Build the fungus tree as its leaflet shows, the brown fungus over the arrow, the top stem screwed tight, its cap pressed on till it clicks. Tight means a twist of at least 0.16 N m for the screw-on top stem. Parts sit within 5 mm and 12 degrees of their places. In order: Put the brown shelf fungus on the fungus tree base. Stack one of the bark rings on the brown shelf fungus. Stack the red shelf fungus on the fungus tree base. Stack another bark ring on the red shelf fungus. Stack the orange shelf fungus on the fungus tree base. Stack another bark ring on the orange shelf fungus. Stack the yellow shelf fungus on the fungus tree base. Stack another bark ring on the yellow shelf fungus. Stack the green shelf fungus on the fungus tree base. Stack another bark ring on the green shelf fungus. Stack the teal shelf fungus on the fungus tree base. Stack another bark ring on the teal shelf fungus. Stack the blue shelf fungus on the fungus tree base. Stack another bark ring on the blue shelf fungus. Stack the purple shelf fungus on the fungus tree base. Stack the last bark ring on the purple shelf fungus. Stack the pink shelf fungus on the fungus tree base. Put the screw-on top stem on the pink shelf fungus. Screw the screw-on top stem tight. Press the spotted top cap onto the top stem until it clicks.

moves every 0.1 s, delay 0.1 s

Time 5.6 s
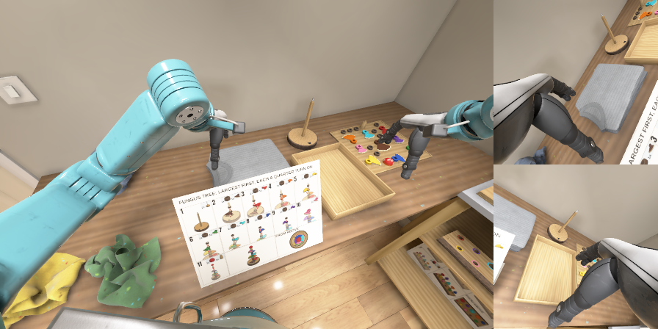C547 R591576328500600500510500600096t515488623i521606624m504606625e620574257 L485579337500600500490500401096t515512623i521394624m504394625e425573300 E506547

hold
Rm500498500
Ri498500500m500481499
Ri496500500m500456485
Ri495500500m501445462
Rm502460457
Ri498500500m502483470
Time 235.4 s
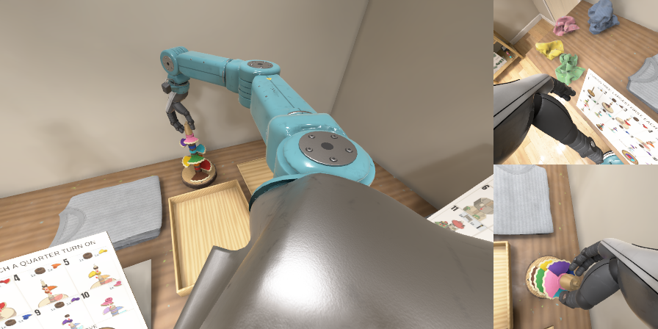C543 R447592396540591485415542532040t515519624i524574625m506574625e509540359 L367555241542586527588453512096t515512623i521394624m504394625e409542185 E429543

R500500496500449500500
R501500496500448499500
R502500496500448499500
R503500496500448500500e491497498
R504500497500449500500
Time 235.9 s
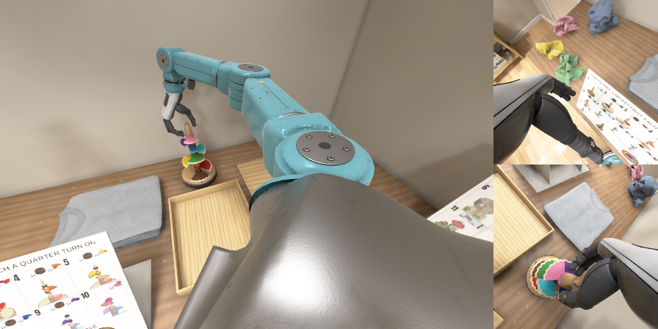C543 R447592396535591523424542450040t515519624i524574625m506574625e503541358 L367555241542586527588453512096t515512623i521394624m504394625e409542185 E429543

R504500498500449500500
R504501499500448499500
R504500500500448500500
R504500500500449500500
R505500501500449500500e501497502
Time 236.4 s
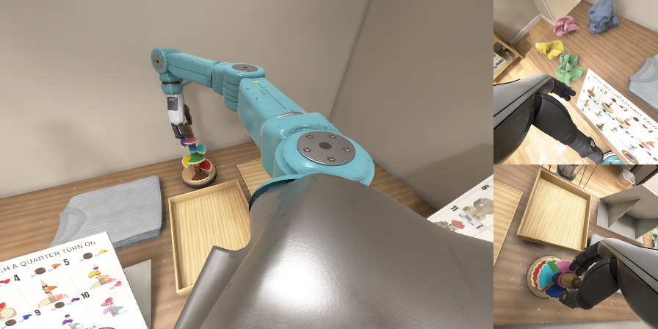C543 R448592395502591542496542409040t515519624i524574625m506574625e501541357 L367556241542586527588453512096t515512623i521394624m504394625e409542185 E429543

R504500502500450499500e502496501
R503500502500458500500e503497502
R502500502500469500500
R502500501500483500500
R501500500500494500500
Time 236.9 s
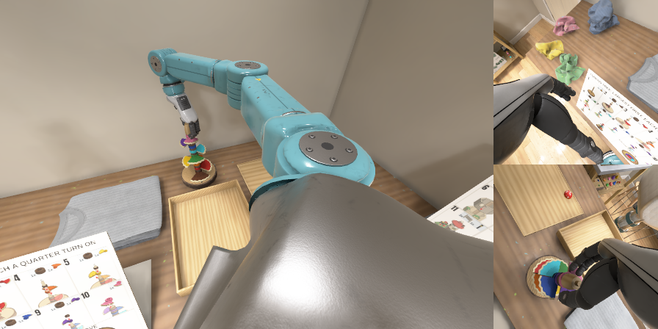C543 R449592396471591531561542433040t515519624i524574625m506574625e503539358 L367555241542586528588453512096t515512623i521394624m504394625e409542185 E429543

R499500500500499500500
R499500500
Rt500503500i500497500m500498500
Rt500509500i500492500m500492500
Rt500512500i500488500m500489500
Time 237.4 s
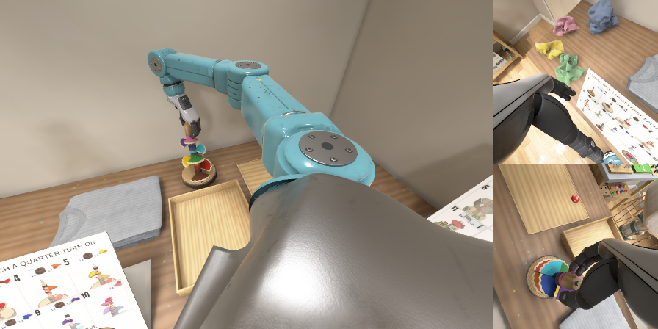C543 R449592396469591529565542437039t515520624i524573625m506574625e503539358 L367555241542586527588453512096t515512623i521394624m504394625e409542185 E429543

Rt500511500i500488500m500489500
Rt500500499i500500499m500501500
Rt501507497i499500498m500498498
R499500501500502500500t501515495i498497498m500495497
R499501499500512500500t501512497i499496499m500495498
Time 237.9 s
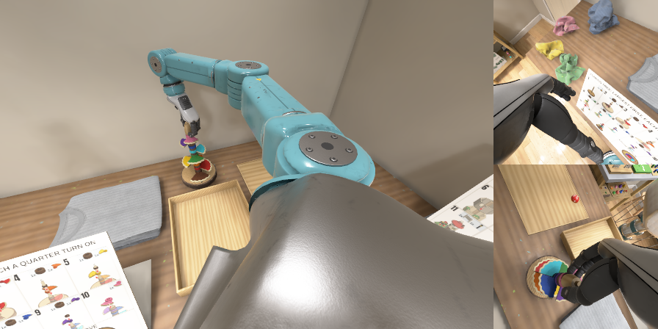C543 R449592396469591529565542437024t515527624i524565625m506567625e503539358 L367555241542586527588453512096t515512623i521394624m504394625e409542185 E429543

R498502498500525500500m500494498
R497502498500538500500
R496502498500548500500t501513497i499496499m500494498
R495502499501554500500t502515496i499495499m500493498
R494502500501555500500t502517495i499494498m500492497e498500500
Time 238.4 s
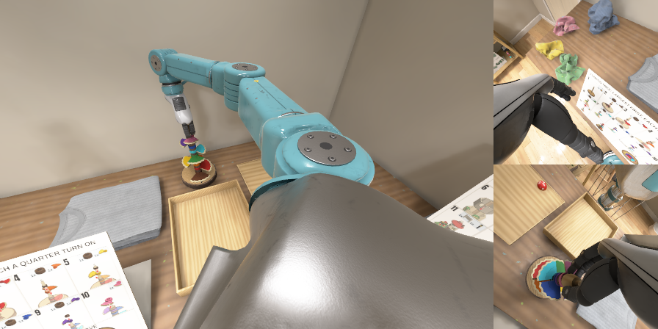C543 R448592396488591540526542413022t515528624i524564625m506567625e501540357 L366555241542586527588453512096t515512623i521394624m504394625e409542185 E429543

R494502501500555500500e500498500
R495502502500555500500i499495499
R495502503501555500500
R496502504501555500500
R497502505501555500500
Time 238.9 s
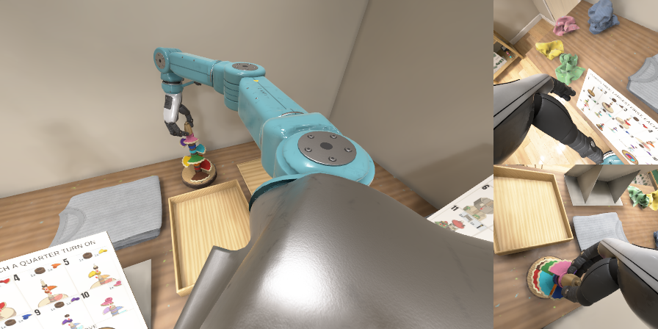C543 R447592395528591532442542431022t516528624i524564625m507567624e501540358 L367555241542586527588453512096t515512623i521394624m504394625e409542185 E429543

R497502506501555500500
R498502506501554500500e512498503
R500502506501554500500e514497503
R500502506501555500500e514497502
R501502506501555500500
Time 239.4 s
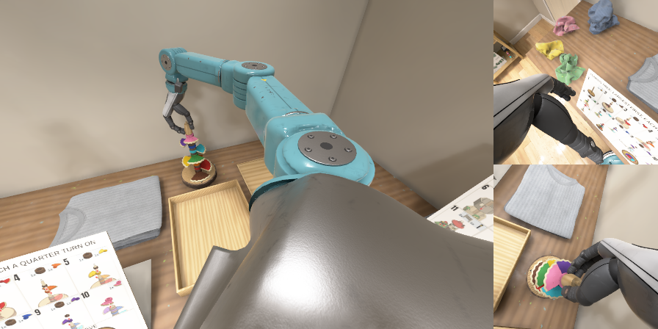C543 R447592396542590495410543510022t516528624i524564625m507567624e507540359 L367555241542586528588453512096t515512623i521394624m504394625e409542185 E429543

R502502506501555500500
R504502505500555500500
R504502504500555500500
R505502503501555500500
R505502502500555499500
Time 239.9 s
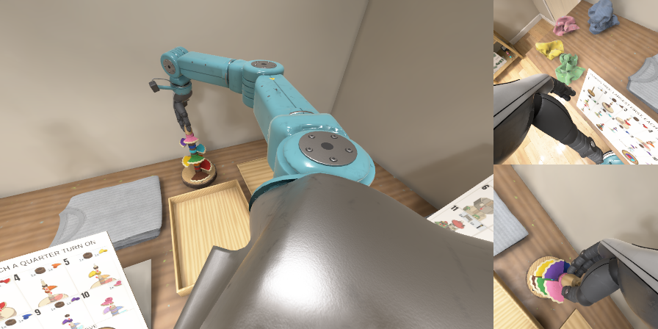C543 R447592397518591462459543581022t515528624i524564625m507567624e512540360 L367555241542586528588453512096t515512623i521394624m504394625e409542185 E429543

R506502501500555499500e499497500
R505502501500555499500e497496499
R505502500500555500500
R505502499500555500500
R505502498500555499500
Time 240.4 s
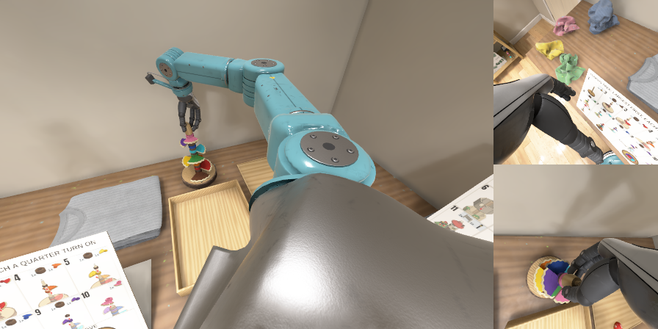C543 R448592397478590463545543578022t515528624i524564625m507567624e512539360 L367555241542586528588453512096t515512623i521394624m504394625e409542185 E429543

R504502497500555499500
R503502496500553500500
R502502497499545500500e492499498
R501502498499534500500t501513497i499497499m499494498
R501501499500519499500t500504499i500499500m500498500
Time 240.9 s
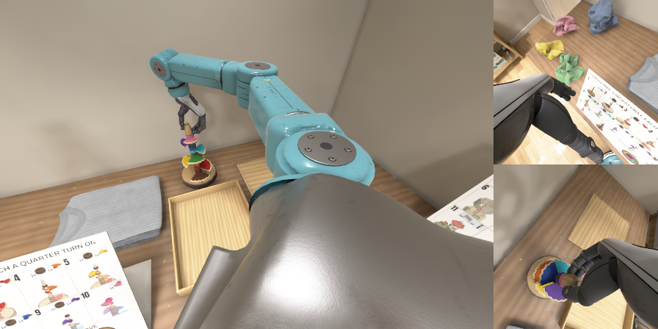C543 R448592397458590496590543510022t515528624i524564625m506567624e508540359 L367555241542586527588453512096t515512623i521394624m504394625e409542185 E429543

R501500500500507500500t500499500i500501500m500501500
Rt500499500m501502500
R501500500500498500500t500499500i500502500m500503500
R500500501500488500500t500498500i500503500m500503500
R500499502500476500500t501495500i500507500m500506500
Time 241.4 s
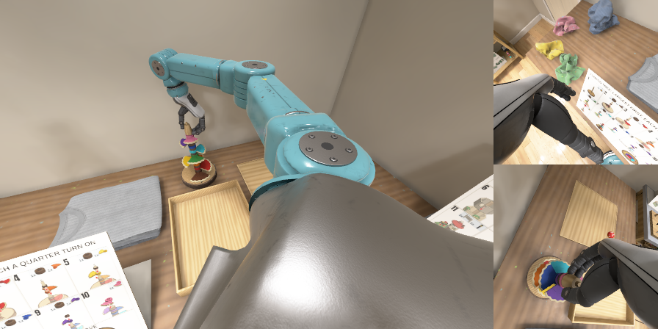C543 R449592396458591502591542496026t514525624i524565625m507569625e507539359 L367555241542586527588453512096t515512623i521394624m504394625e409542185 E429543

R499499503500462500500t501494500i500507500m500504500
R498500504499452500500
R498500504500448500500t500498500
R497500504500447500500i500501500
R496500503500446500500e507497501
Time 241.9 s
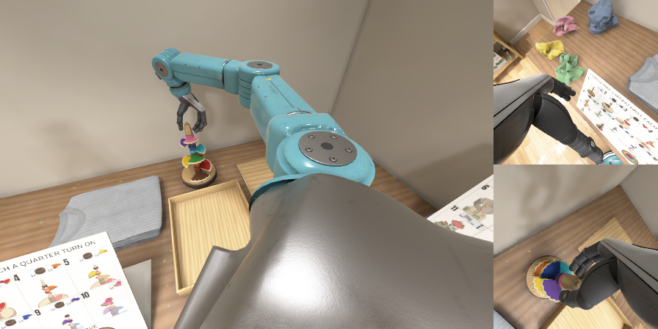C543 R448592397466591474572542554038t515520624i524573625m506573625e510540360 L367555241542586527588453512096t515512623i521394624m504394625e409542185 E429543

R496500502500446500500e506496501
R496500501500447500500
R496500500500447500500
R496500499500447500500
R495500498500447500500
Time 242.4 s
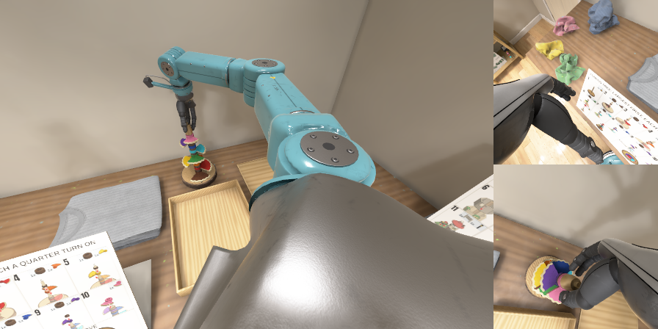C543 R448592397503591458496542591039t515519624i524573625m506573625e512539360 L367555241542586527588453512096t515512623i521394624m504394625e409542185 E429543

R495500497499446500500
R496500497499446500500
R498500497500446500500e493499499
R499500496500447500500
R499500495500447500500
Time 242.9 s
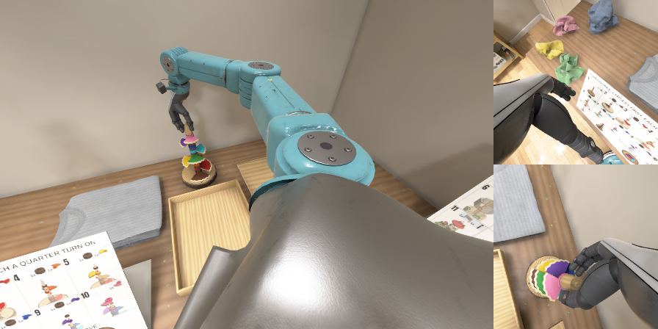C543 R447592397537590478423543547039t515519624i524573625m506573625e509540359 L367555241542586527588453512096t515512623i521394624m504394625e409542185 E429543

R500501495500446500500
R501500496500446500500
R502500496499447500500
R502500496499447500500e487498497
R502500496500446500500e491496497
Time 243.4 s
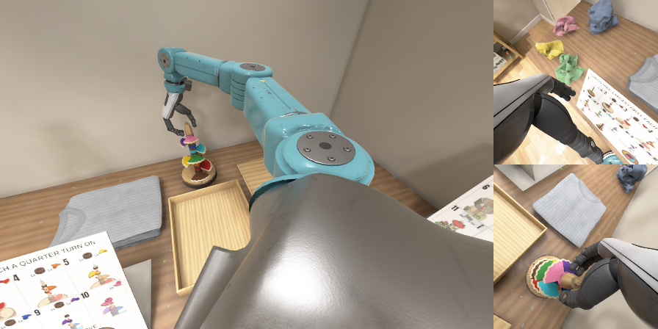C543 R447592396539591517417542463039t515519624i524573625m506573625e504541358 L367555241542586527588453512096t515512623i521394624m504394625e409542185 E429543

R503500497500446500500
R505500498500447499500
R505500500500447500500
R504500500500446500500
R504500500500446500500
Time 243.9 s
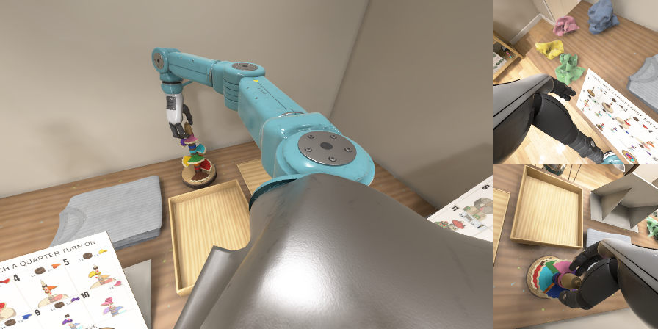C543 R448592396507591542485542411039t515519624i524573625m506573625e501540357 L367555241542586527588453512096t515512623i521394624m504394625e409542185 E429543

R504500501500448500500
R504501502500457500500e503496502
R503501502500468499500
R501500501500482500500
R500500500500493500500
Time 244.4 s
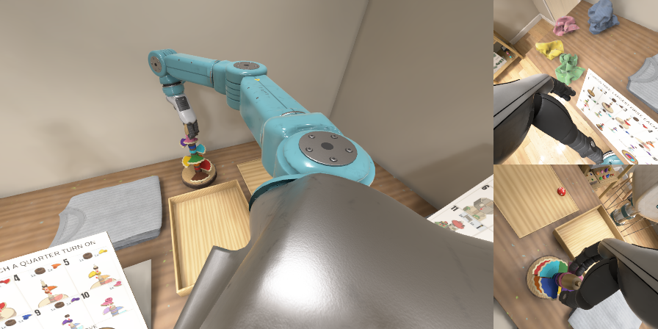C543 R449592396474591533556542428039t515519624i524573625m506573625e502539358 L367555241542586527588453512096t515512623i521394624m504394625e409542185 E429543

hold
hold
R500499500t500503500i500499500m500498500
Rt500508500i500493500m500493500
R500499501t500512500i500489500m500489500
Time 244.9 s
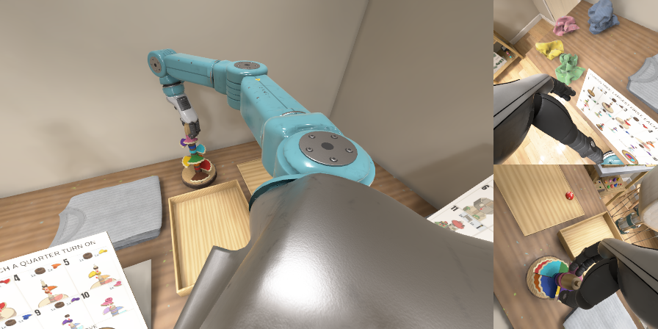C543 R448592396472591532560542432036t515521624i524573625m506572625e502539358 L367555241542586527588453512096t515512623i521394624m504394625e409542185 E429543

Rt500511500i500489500m500489500
Rt500502500i500498500m500499500
R500501500500502500500t500505498m500498498
R499502500500512500500t501513496i499498499m500495497
R498503499500525500500t501511497
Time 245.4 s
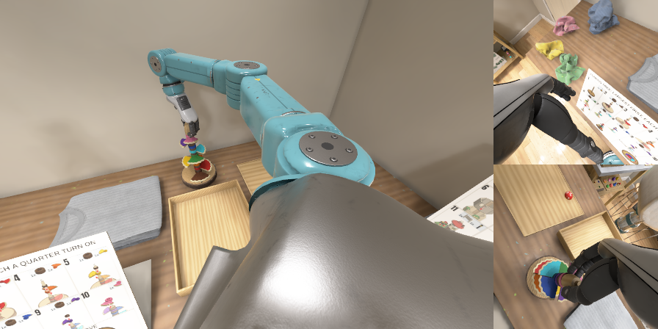C543 R449592396473591532558542430023t515528624i524565625m507567625e502539358 L367555241542586527588453512096t515512623i521394624m504394625e409542185 E429543

R496503498501539500500t501511497i499497499
R495502498501549500500t502513496i499497499m499493498
R495502500500553501500t502515495i499496498
R494502501500554501500t502516495m499492497
R494502502500555500500e501499500
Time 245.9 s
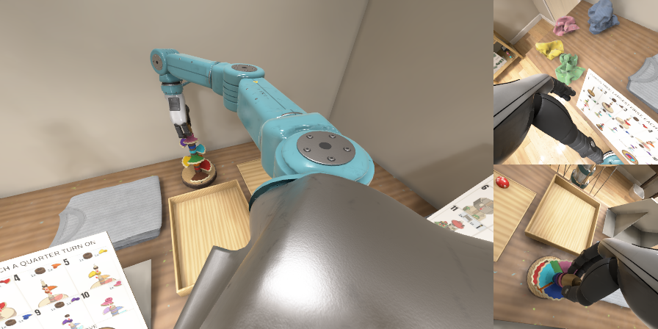C543 R448592396504591542492542410022t516529624i523564624m506567625e500541357 L366555241542586527588453512096t515512623i521394624m504394625e409542185 E429543

R494502502501555500500e505498502
R495502504501555500500e508499502
R496502505501555500500e510500502
R497502505501555500500e513500502
R498502505501555501500t499515495e514500504
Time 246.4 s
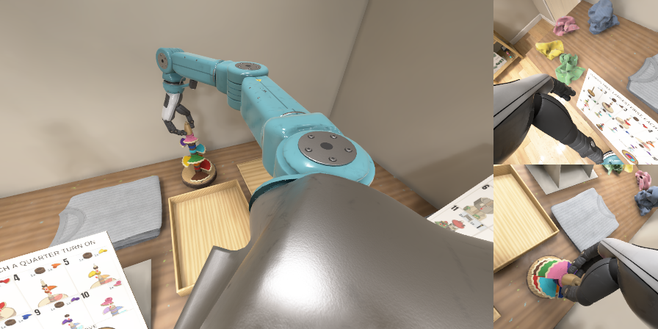C543 R447592396538590520420543458022t516529624i523564624m506567624e502540358 L367555241542586528588453512096t515512623i521394624m504394625e409542185 E429543

R499502506500555501500e512499504
R500502506500555500500
R501502506500555499500
R502502506501555500500
R504502505501555500500
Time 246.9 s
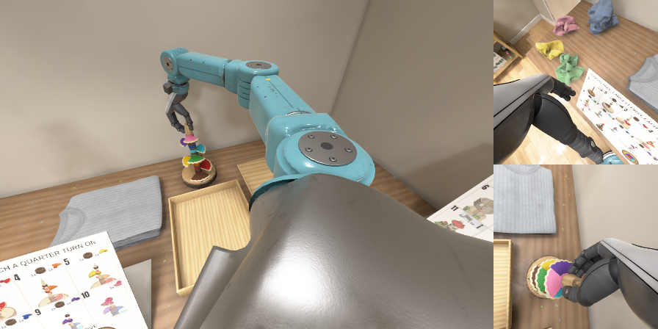C543 R447592397537591479421542543022t515528624i523564624m506567624e509540359 L367555241542586528588453512096t515512623i521394624m504394625e409542185 E429543

R505502504500555500500
R505502504500555499500
R505502503500555499500e502497500
R506502502500555499500e500495500
R507502501500555500500
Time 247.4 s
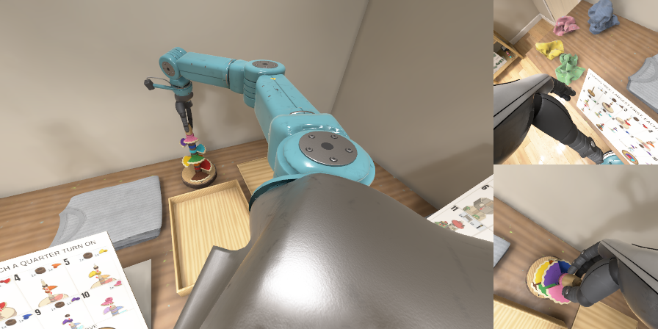C543 R447592397503591458493542590022t515528623i523564624m506567624e512540360 L367555241542586528588453512096t515512623i521394624m504394625e409542185 E429543

R506502500500554500500
R505502499500554499500
R504502498499555499500
R504502497499555500500
R504502496500555500500
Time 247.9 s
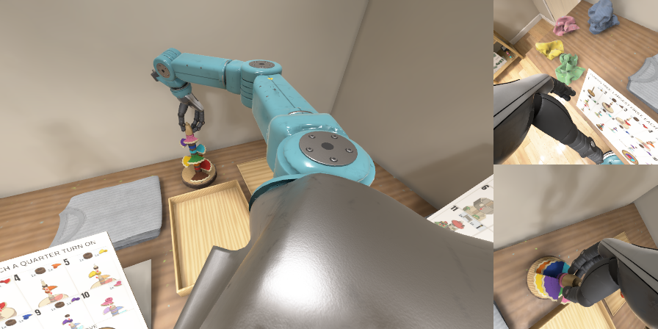C543 R448593397466591474572542556022t514528623i523564624m506566624e510539360 L367556241542586527588453512096t515512623i521394624m504394625e409542185 E429543

R503502495500553500500e491499499
R502502496499545500500
R501501497499534500500t501512497i500498500m500494499
R501500498499519500500t500504499i500499500m500498500
Rt500499500i500501500m500501500
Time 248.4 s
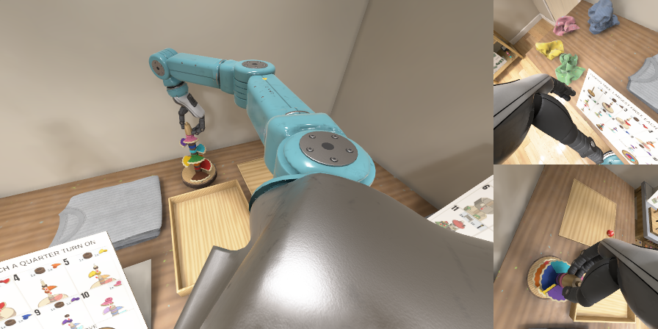C543 R449592397458591506590542489022t514528624i523564624m506567624e507539359 L367555241542586527588453512096t515512623i521394624m504394625e409542185 E429543

R500500499t500499500i500501500
R500499500500498499500t500499500i500502500m500503500
R500499501500489497500t500498500i500503500m500503500
R499500502500477495500t500495500i500505500m500505500
R498500502501464493500t501494500i500506501
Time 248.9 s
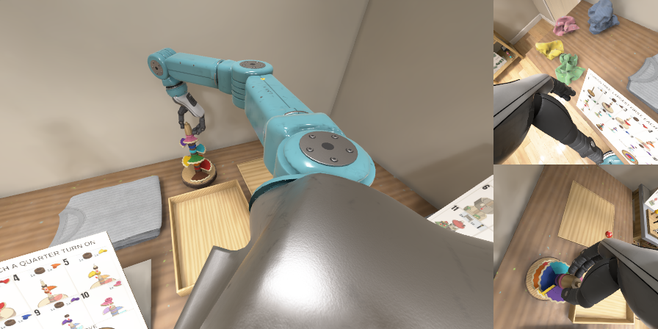C543 R449592397460592502592540496029t514524624i523566624m506569624e505539359 L367555241542586527588453512096t515512623i521394624m504394625e409542185 E429543

R497500503502455491500i500505501m500503501
R497500503504451491500i500504501m500502501e503495501
R497499502505450491500t500500501
R497499501507451492500
R496500500508451494500
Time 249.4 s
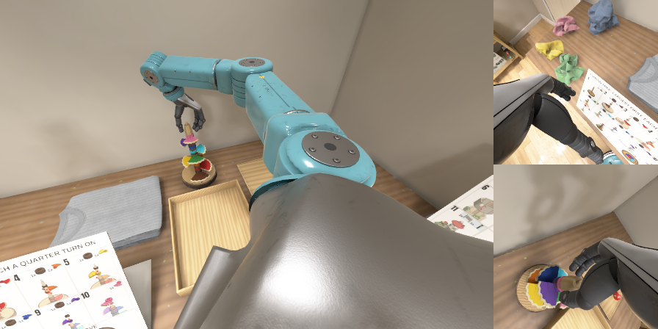C543 R448592397483597483568524569039t515519624i523573625m506574625e506538359 L367555241542586527588453512096t515512623i521394624m504394625e409542185 E429543

R497500499509450496500
R498500499510450497500
R499500498510451499500
R499501498509451501500
R499501498506450502500
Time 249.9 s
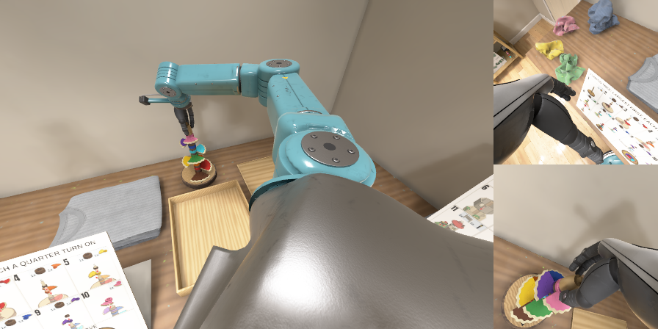C543 R447593397501600495487505599038t515520625i523573625m506574625e521539361 L367555241542586528588453512096t515512623i521394624m504394625e409542185 E429543

R499500498503450501500
R500500499501452501500
R500500500500454501500
R500500500499457501500
R500500500499458501500
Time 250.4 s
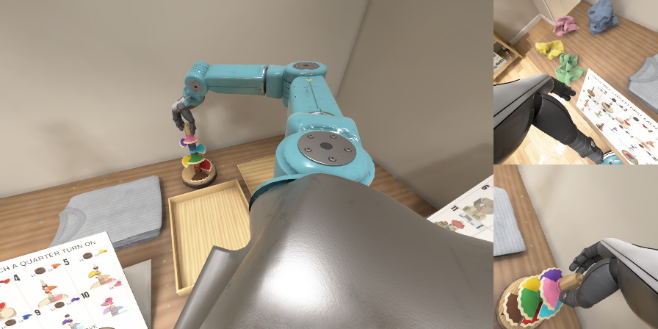C543 R447593396501600501415500553038t515520625i523573625m506574625e536540360 L367555241542586528588453512096t515512623i521394624m504394625e409542185 E429543

R500500500499461500500
R500500500499466500500
R499500500500475500500e487498502
hold
R500499500500497500500
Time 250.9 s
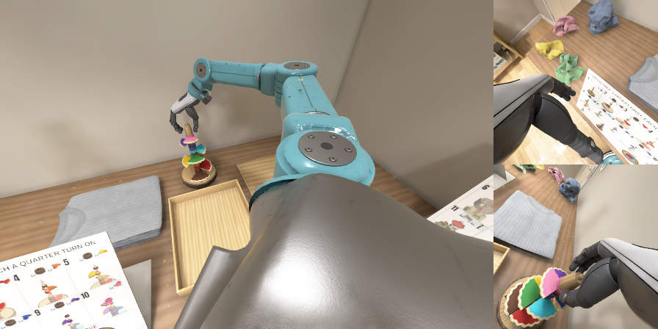C544 R447593396500600500400500498038t515520625i523573625m506574625e531540360 L367555241542586527588453512096t515512623i521394624m504394625e409542185 E429543

hold
hold
R501500500500500500500t500507500i501495500m500495500
Rt500512500i501490500m500490500
R501500500t500513500i500488500m500488500
Rt500503499i500499500m500499500
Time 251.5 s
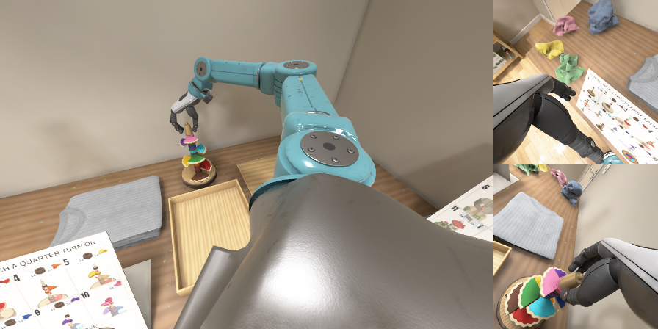C543 R448593396500600500400500497028t515526625i524569625m506569625e530540360 L367555241542586527588453512096t515512623i521394624m504394625e409542185 E429543

Rt501510496i499499498m500500498
Rt502519493i498494497m500495496
R499502500t502524491i498490497m500491496
R500503500500501500500t502521493
R500503500500506500500t503522493i499488497m500490497
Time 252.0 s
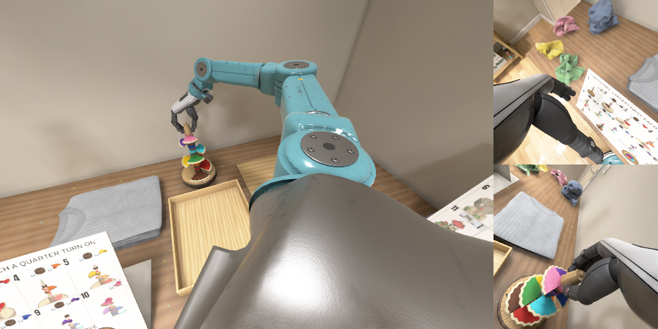C543 R448593396500600500400500497019t515531623i523566625m506565624e530540360 L367555241542586527588453512096t515512623i521394624m504394625e409542185 E429543

R499504501500513500500
R499504501500521500500t503522492
R500504500500527500500m499492497
R499504500500529500500
R499504501500529500500
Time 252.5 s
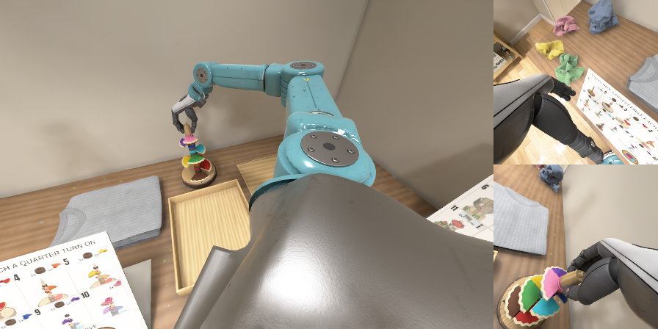C543 R448593396500600500403500525018t514531624i524564625m506563624e535540360 L367555241542586528588453512096t515512623i521394624m504394625e409542185 E429543

R499503501500529500500
R499504501500529500500
R499504501500525500500
R499503501500519500500
R499503501500511499500
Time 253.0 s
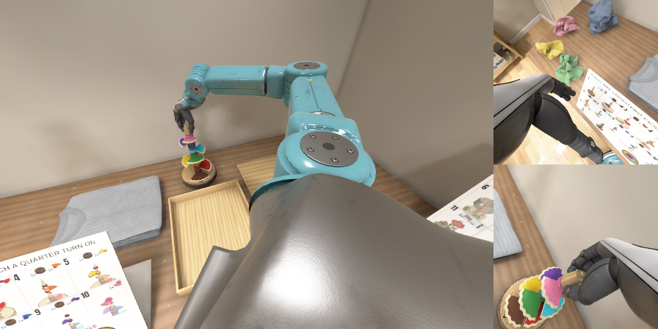C543 R448593396499600500427500568018t514531624i524564625m506564624e536540360 L367555241542586528588453512096t515512623i521394624m504394625e409542185 E429543

hold
hold
R499503501500507500500t505523492
R499503501500513500500
R499504501500516500500
